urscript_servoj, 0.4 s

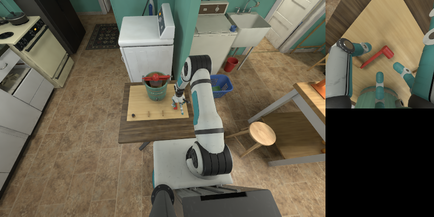R joints -1 64 91 -10 24 -74, 603 -12 92, 1 -7 -100, 12 99 -7, 62, tips 0 -39 147, 113 -37 129, 23 31 146, -23 32 147, -113 -37 129. Torso joints 869. Base. Camera 11 182 1039, 50 -4 -86, -8 -100 0
servoj([-0.0088, 1.1174, 1.5960, -0.1696, 0.4193, -1.2853])
rq_move(155)
set_thumb([0.000, -0.039, 0.147])
set_index([0.113, -0.037, 0.129])
set_middle([0.023, 0.031, 0.146])
set_ring([-0.023, 0.032, 0.147])
set_little([-0.113, -0.037, 0.129])
set_torso([0.869])
set_base([0.000, 0.000, 0.0000])

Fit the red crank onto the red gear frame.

servoj([-0.0076, 1.1614, 1.5972, -0.1869, 0.3702, -1.3706])
rq_move(154)
set_thumb([0.000, -0.040, 0.147])
set_middle([0.023, 0.032, 0.147])
set_little([-0.112, -0.037, 0.129])
